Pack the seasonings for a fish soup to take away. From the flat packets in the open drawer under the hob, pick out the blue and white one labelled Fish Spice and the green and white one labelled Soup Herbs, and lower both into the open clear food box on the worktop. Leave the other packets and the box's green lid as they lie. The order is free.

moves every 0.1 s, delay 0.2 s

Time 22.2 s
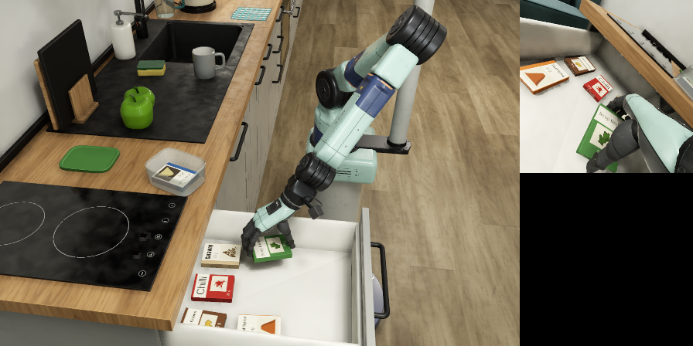C537 R507725471499600495402498480095t515488623i521599625m504599625r487599621l472593608e589605518

R475429510501518507500
R468433515501518507500
R461438520501518507500
R455444524501518507500
R450452527502517507500
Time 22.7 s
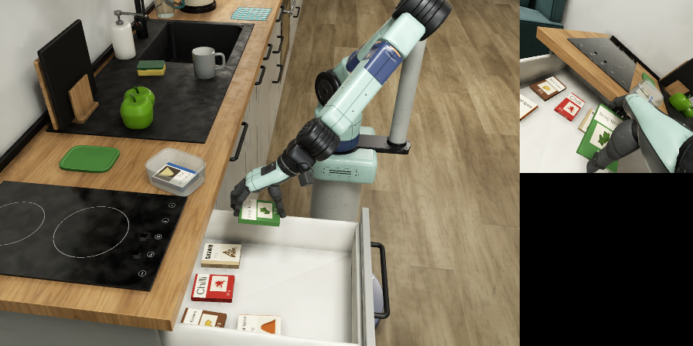C537 R497694475489599498401489506095t515488623i521599625m504599625r488599621l472593608e593596531

R445459531502518507500
R441467534502517507500
R439473536501518507500
R437481537501518507500
R436488538501517507500
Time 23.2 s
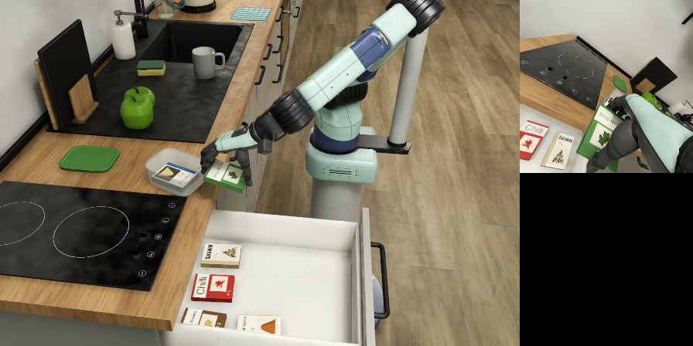C537 R478677485480598503406480527095t515488623i521599625m504599625r488599621l472593608e589596529

R438496537501515506500
R443502535501512505500
R455506527
R467508520500504502500
R480507511
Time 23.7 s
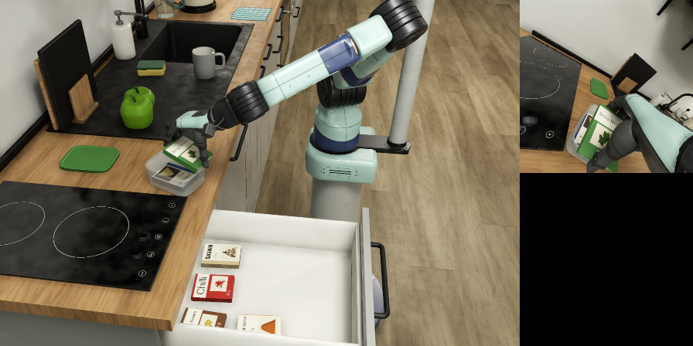C537 R454673500474596509416472547095t515488623i521599625m504599625r488599621l472593608e577601518

R490505506
hold
R499500501
hold
hold
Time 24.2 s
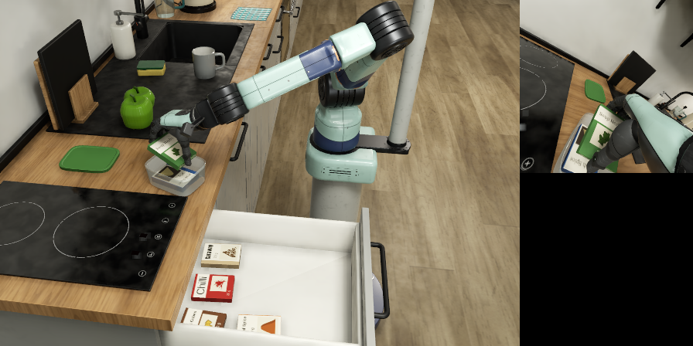C537 R445675505473596510418471550095t515488623i521599625m504599625r488599621l472593608e570603514

R500507500
R499515500500499500500
R499522500
R499525500
R500524500501499500500
R500522500
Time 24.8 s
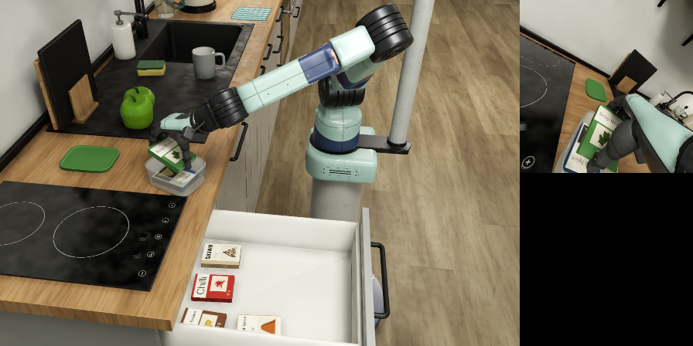C537 R444678505472596510418471549095t515488623i521599625m504599625r488599621l472593608e570605513

R500517500
R500513500
hold
R500504500
hold
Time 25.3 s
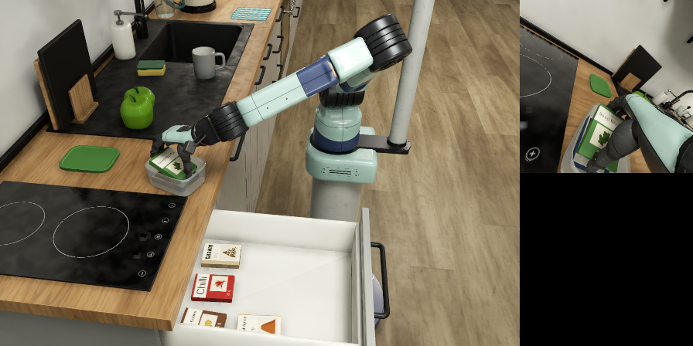C537 R444687505472595511417471548095t515488623i521599625m504599625r488599621l472593608e569609509

hold
hold
Rt498514503i500494501m501493500r499498500
Rt499505501i500498500m500498500r500499500
Rt500499500i500501500m500501500r500501500l500501500
Rt500498499i500502500m500503500r501503500l500503499
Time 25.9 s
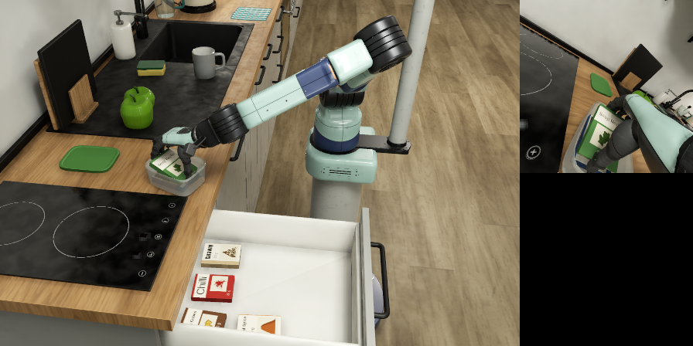C537 R444688505472595511417471548096t515487623i521599625m505599625r487599621l472593608e569609509

Rt500496498i500502501m500505500r500505500l500505498
Rt500496497i500508498m500508499r500507500l500511494
Rt500499499i500506498r500506500
Rt502502502i500503499m500505500l500507496
Rt500503502l499504498
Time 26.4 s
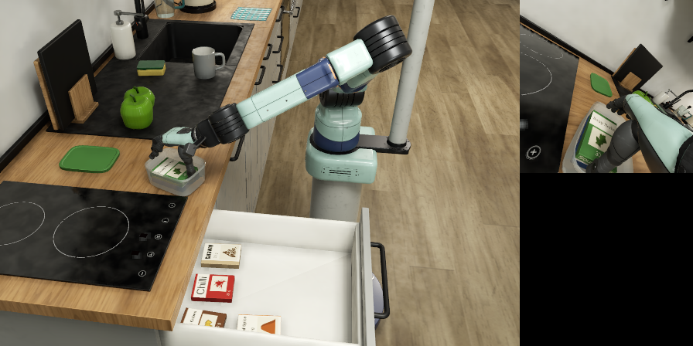C537 R444688505472595511417471548096t515485621i521605625m504605625r487607621l473601604e569609509

Rt500502501m499500500l499504498
Rm500499500
Rm500499500
hold
hold
R500491500
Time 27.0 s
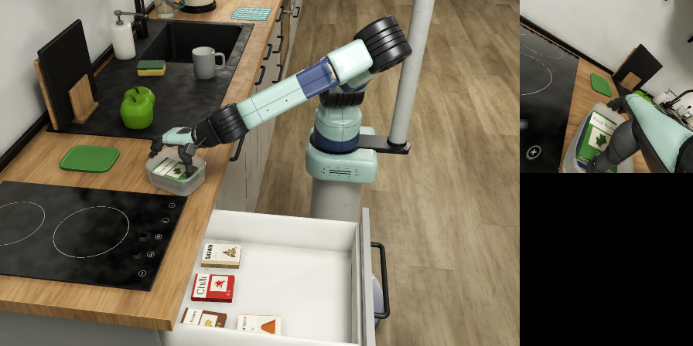C537 R444688505472595511417471548096t515486622i521607624m504608625r488608621l472606601e569609509

R500481500
R501466500
R502455501
R504445503
R508441505
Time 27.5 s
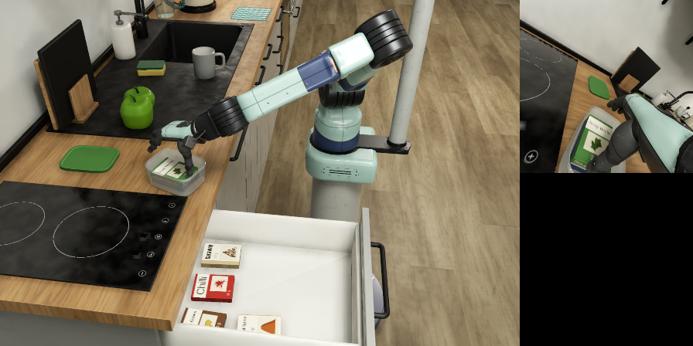C537 R444681505472595511417471548096t515486622i521607624m504608625r488608621l472606601e569607511

R513445508
R516453511
R517465511
R515476510
R510486506
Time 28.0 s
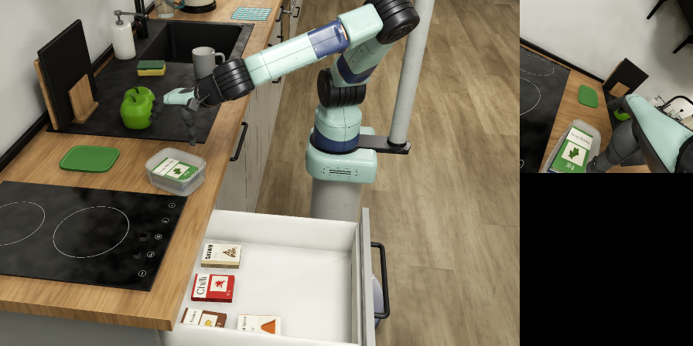C537 R449660508472595511417471548096t515486622i521607624m504608625r488608621l472606601e574597522

hold
hold
hold
hold
hold
